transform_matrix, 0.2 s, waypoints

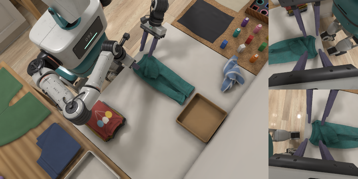R 327 59 51, 14 29 -95, 97 -21 8, 51. L 348 156 50, -3 -53 -85, -98 20 -8, 50. Base. Camera 692 -330 1065, -26 25 -93, 85 52 -10
right matrix: 0.175 0.974 0.144 0.327 0.934 -0.210 0.289 0.059 0.311 0.084 -0.947 0.051; gripper: 0.051
left matrix: -0.211 -0.977 -0.034 0.348 -0.823 0.196 -0.533 0.156 0.527 -0.084 -0.846 0.050; gripper: 0.050
base: 0.000 0.000 0.000

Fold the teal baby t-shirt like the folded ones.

right matrix: 0.174 0.974 0.144 0.328 0.935 -0.210 0.287 0.059 0.310 0.085 -0.947 0.050
left matrix: -0.214 -0.976 -0.033 0.348 -0.823 0.198 -0.532 0.157 0.526 -0.087 -0.846 0.049
